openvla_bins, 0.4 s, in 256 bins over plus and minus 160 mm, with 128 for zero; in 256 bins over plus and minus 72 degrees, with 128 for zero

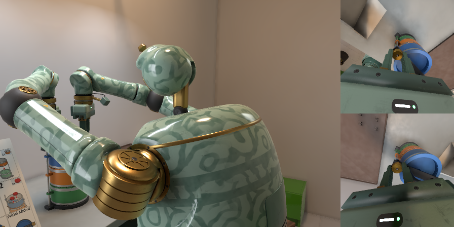R -314 84 1069, -1 99 14, -1 14 -99, 25. L -404 100 950, -1 99 14, 4 -14 99, 24. Base. Camera 462, 1 -99 -14

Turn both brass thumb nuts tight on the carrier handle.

128 128 128 128 128 128 35 128 128 128 128 128 128 38 128 128 128
